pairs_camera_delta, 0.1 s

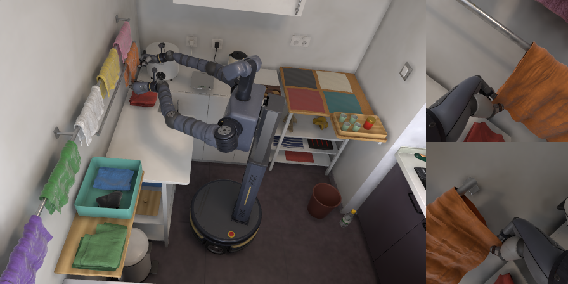R -496 -509 2036, -69 68 -25, -71 -56 43, 0, tips 15 38 125, 17 52 126, 6 44 74, -10 40 66, -22 39 59. L -497 -370 1902, -59 -36 73, 80 -38 46, 0, tips 15 -38 126, 17 -51 126, 6 -43 72, -10 -40 64, -21 -39 58. Base. Camera 1370, 9 -68 -73

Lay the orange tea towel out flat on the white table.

R: thumb thumb_x=+2 thumb_y=+26 thumb_z=-11 index index_x=+4 index_y=-24 index_z=-11 middle middle_x=+0 middle_y=+0 middle_z=-2 ring ring_x=+0 ring_y=+0 ring_z=-2 little little_x=+1 little_y=+0 little_z=-2 | L: position x=+0 y=+0 z=+0 thumb thumb_x=+3 thumb_y=-26 thumb_z=-11 index index_x=+4 index_y=+23 index_z=-10 middle middle_x=+0 middle_y=+0 middle_z=-3 ring ring_x=+0 ring_y=+0 ring_z=-3 little little_x=+1 little_y=+0 little_z=-1 | base forward=+0 left=+0 turn_left=+0.0
